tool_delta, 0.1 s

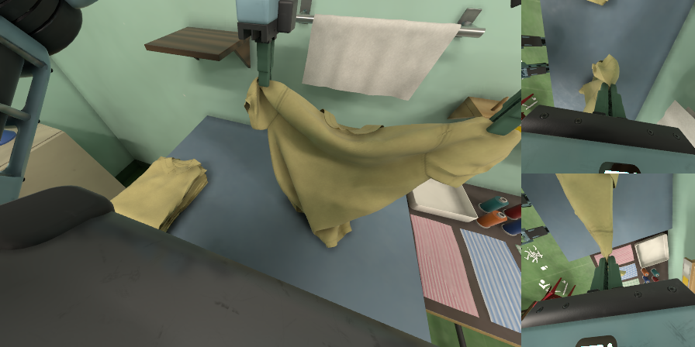R 350 152 214, 1 100 0, 44 0 90, 4. L 9 153 363, 1 100 -1, 38 1 92, 3. Base. Head 20 52. Camera 518, 0 78 62, 100 0 0

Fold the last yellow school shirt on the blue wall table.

R499504466500500496503 L499496466500500498497 B500500500 E500499
